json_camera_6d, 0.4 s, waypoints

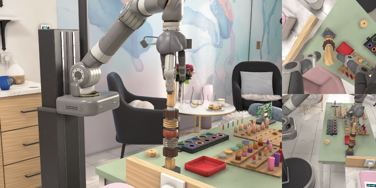R 100 -29 1095, 0 99 17, 18 -17 97, 42, tips 0 -34 176, 30 124 157, 0 32 178, -30 125 157. Base. Camera 501, 0 -99 -17
{"arm": {"position": [0.100, -0.029, 1.095], "rotation": [-0.983, -0.027, 0.181, 0.183, -0.167, 0.969], "gripper": 0.042, "thumb": [0.000, -0.034, 0.176], "index": [0.030, 0.124, 0.157], "middle": [0.000, 0.032, 0.178], "ring": [-0.030, 0.125, 0.157]}, "base": [0.000, 0.000, 0.000]}

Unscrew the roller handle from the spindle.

{"arm": {"position": [0.100, -0.029, 1.095], "rotation": [-0.984, -0.027, 0.176, 0.178, -0.167, 0.970], "gripper": 0.018, "thumb": [0.000, -0.025, 0.175], "index": [0.030, 0.123, 0.158], "middle": [0.000, 0.020, 0.176], "ring": [-0.030, 0.124, 0.157]}, "base": [0.000, 0.000, 0.000]}
